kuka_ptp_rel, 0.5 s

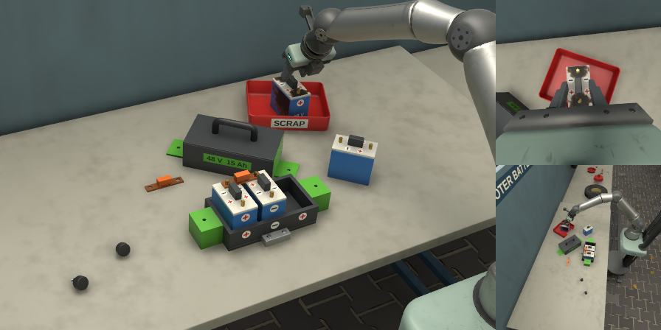R joints 6 45 20 74 -31 33 26, 780 69 968, 53 1 -85, 1 -100 0, 40. Torso joints 492. Camera -519 916 1918, 68 -39 -63, -45 -89 6

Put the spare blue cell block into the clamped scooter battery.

PTP_REL {A1 15.68, A2 -11.03, A3 14.56, A4 18.48, A5 6.46, A6 -1.83, A7 -21.87}
